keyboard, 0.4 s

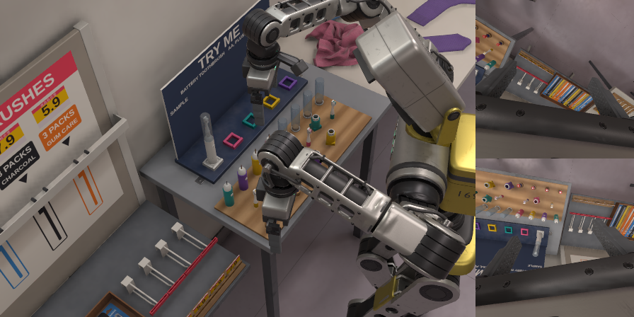R -18 1033 1004, 0 100 0, -27 0 -96, 110. L 6 1038 683, 0 100 0, -27 0 -96, 110. Base. Camera 1514, -6 77 63, 100 8 0

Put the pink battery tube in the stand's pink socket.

R> a9 f35 w19 i1 e6 l2
